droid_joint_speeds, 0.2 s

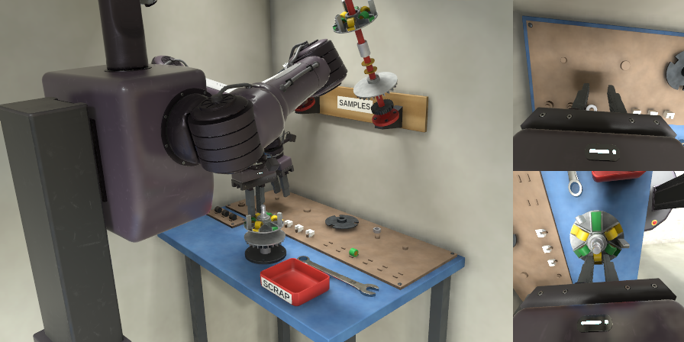R joints 104 -6 -113 84 -66 16 98, 431 91 968, -1 0 -100, -99 12 1, 18. L joints 96 23 -125 61 -53 13 -53, 663 213 923, 21 -3 -98, -12 -99 0, 34. Torso joints 790. Base. Camera -411 -786 1472, 66 68 -31, 70 -71 -5

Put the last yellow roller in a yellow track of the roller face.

[0.30, 0.12, 0.19, 0.18, -0.17, 0.18, -0.23, 0.84, 0.00, 0.00, 0.00, 0.00, 0.00, 0.00, 0.00, 0.69, 0.000, 0.000, 0.000, 0.00]
